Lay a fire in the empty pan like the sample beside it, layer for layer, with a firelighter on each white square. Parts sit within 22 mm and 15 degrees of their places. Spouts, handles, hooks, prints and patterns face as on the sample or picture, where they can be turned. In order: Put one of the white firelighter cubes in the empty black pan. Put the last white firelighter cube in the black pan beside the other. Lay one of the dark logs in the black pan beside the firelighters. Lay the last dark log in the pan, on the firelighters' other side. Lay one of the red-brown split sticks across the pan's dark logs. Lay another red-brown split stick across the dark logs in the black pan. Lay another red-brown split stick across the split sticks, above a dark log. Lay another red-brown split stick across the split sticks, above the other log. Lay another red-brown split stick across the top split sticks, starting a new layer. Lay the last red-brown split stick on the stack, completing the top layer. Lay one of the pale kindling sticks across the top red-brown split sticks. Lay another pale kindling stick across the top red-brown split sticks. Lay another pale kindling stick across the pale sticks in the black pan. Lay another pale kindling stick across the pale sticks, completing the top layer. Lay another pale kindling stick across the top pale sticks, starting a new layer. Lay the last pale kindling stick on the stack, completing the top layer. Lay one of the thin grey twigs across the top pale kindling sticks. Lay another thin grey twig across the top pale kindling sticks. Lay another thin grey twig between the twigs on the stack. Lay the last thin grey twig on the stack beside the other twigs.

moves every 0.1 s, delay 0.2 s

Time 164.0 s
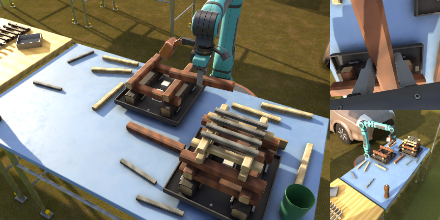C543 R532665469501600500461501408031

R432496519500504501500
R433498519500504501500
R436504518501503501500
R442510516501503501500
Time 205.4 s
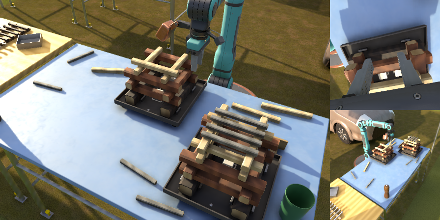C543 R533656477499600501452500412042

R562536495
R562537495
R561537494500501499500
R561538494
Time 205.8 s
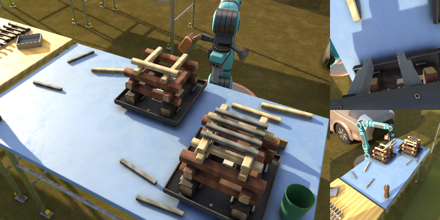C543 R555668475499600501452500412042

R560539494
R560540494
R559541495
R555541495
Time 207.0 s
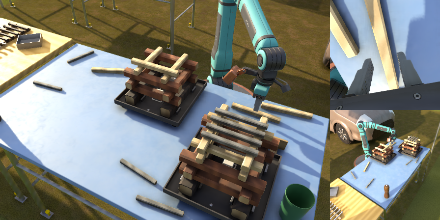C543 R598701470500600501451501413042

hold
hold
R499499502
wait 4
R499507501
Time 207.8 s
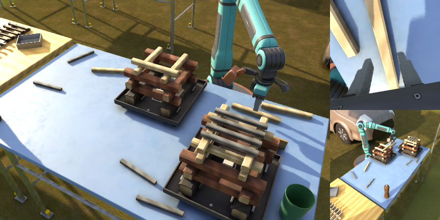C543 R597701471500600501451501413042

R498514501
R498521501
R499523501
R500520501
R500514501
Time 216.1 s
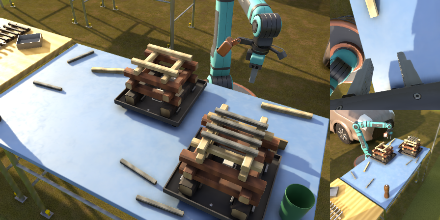C543 R594677485499600501460500408042

R559532482500498499500
R558533482
R555533483499498499500
R549533485
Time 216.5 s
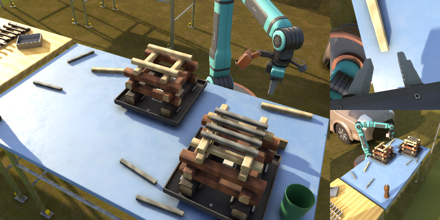C543 R614688479499600501462500407042

R537529489
R523524494500499499500
R511515497
hold
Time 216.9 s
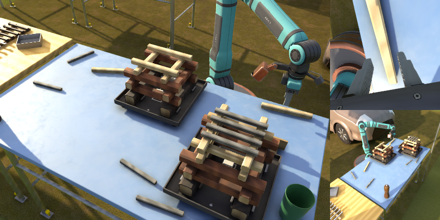C543 R629698474499600500464500407042

R501501501
hold
hold
hold
hold
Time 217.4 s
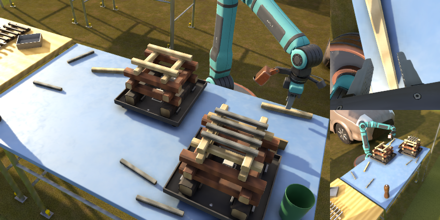C543 R631701474500600500464500407042

R499499501
R498499501
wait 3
R499506501500501500500
R499513501
R499521501
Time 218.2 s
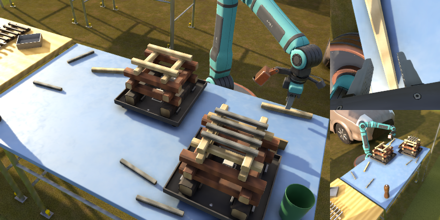C543 R631701474500600500464500407042

R500523500
R500519501
R500513501
R500506501
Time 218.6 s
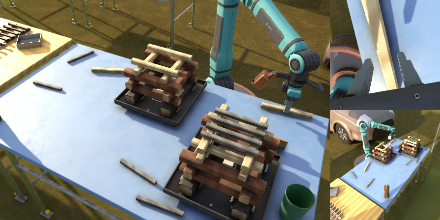C543 R631707474500600501463501407042

hold
hold
R499499501500500500460
R499499501500500500460
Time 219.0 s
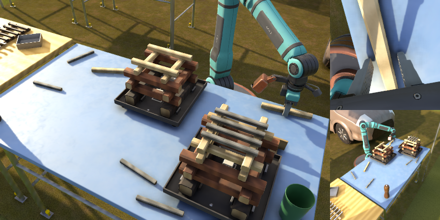C543 R631711474500600501463501407042

R499499501500500500460
hold
R499497502
R497489502
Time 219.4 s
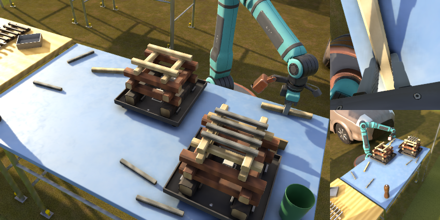C543 R631711474500600501463501407021

R493479503499498500500
R480468504499493500500
R465461507500488500500
R453458508500483500500
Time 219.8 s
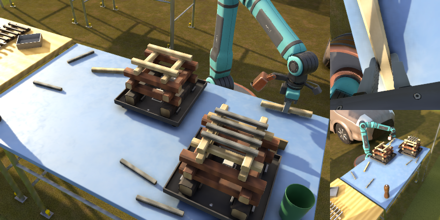C543 R629707474500600500464500407021

R446458510500481500500
R443460510500480500500
R441461511500480501500
R441462511500479501500
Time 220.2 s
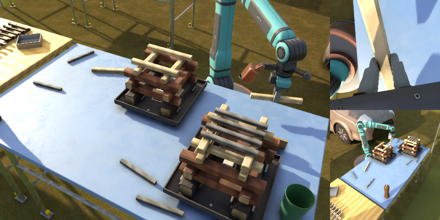C543 R614694476501600501483501401021

R441463510499479501500
R440464510499479501500
R440465510500480501500
R440465511500480501500
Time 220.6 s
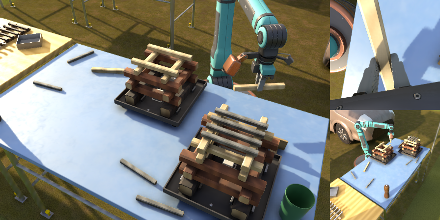C543 R594681479501600500508500400021

R440465511500479501500
R439465511500479501500
R439465511500479501500
R439466510500480501500
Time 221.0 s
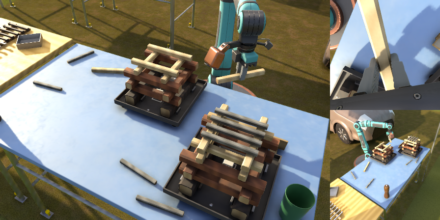C543 R574670482501600500532500405021

R439467510500479501500
R438468510500479501500
R438468511500479501500
R437469511500480501500
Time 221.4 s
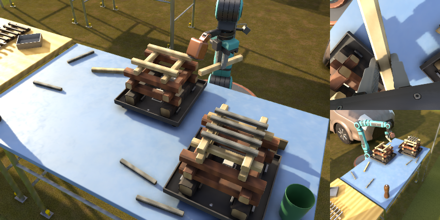C543 R553659485501600500554500416021

R437471511500480501500
R436474511500479501500
R437479511500479501500
R443490510500481501500
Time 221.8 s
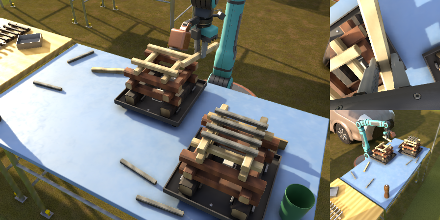C543 R532649489500600500572500431021

R453503508500485501500
R469514505501489500500
R484519503501492500500
R494515501500495500500
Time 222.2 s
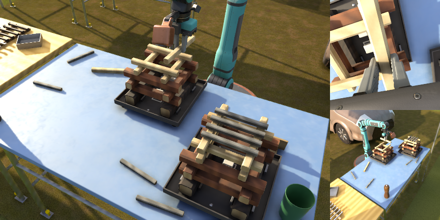C543 R514646492500600500585500447021

hold
hold
hold
hold
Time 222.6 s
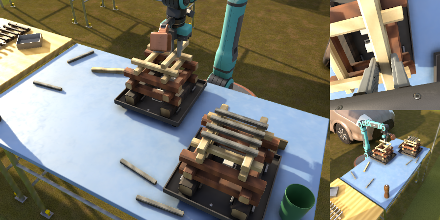C543 R511651492500600500588500452021

hold
R501499501
R502499501
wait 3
R501506501
R501512501
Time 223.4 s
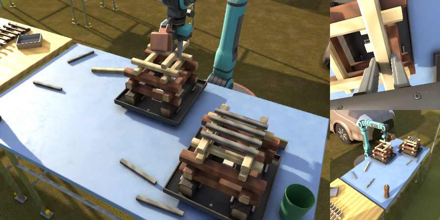C543 R511651492500600500588500452021

R501514501
R500512501
R500507501
R500504500500500501515
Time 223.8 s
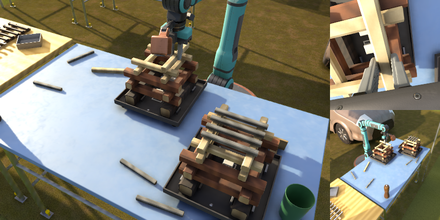C543 R511655492500600500588500452021

R501502500
hold
hold
hold
